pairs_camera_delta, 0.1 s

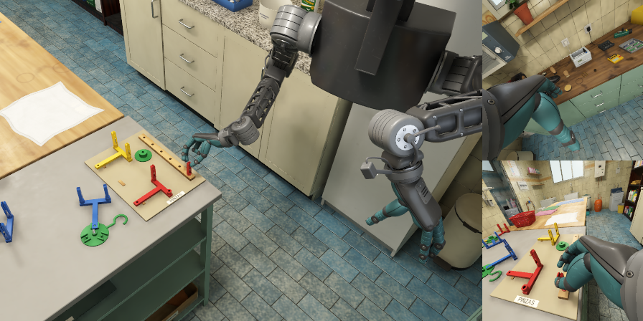R -175 0 1469, -56 81 15, -70 -57 44, 20, tips 15 29 124, 23 64 125, 6 64 125, -10 40 66. L 302 150 838, -18 69 70, -77 -54 34, 96, tips 15 12 123, 21 -106 124, 4 -106 125, -13 -107 122. Base. Camera 1149, 8 -69 -72

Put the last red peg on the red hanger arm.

R: position x=-2 y=+12 z=+12 rotation rx=+0.1 ry=-0.3 rz=+0.3 grip=-7 thumb thumb_x=+0 thumb_y=+3 thumb_z=+0 index index_x=+0 index_y=-4 index_z=+0 middle middle_x=+0 middle_y=-5 middle_z=+0 ring ring_x=+0 ring_y=+0 ring_z=+0 | L: position x=+0 y=+0 z=+0
